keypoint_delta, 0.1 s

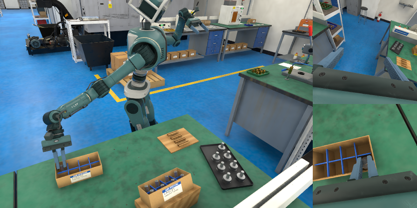R -381 669 590, 24 81 -54, -90 -2 -43, 14. L 339 239 1465, 62 48 -62, -72 4 -69, 110. Base. Camera 726, 2 51 86, 100 -4 0

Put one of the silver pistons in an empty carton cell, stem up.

R500499500512500506488500494 L500500500 B500500500
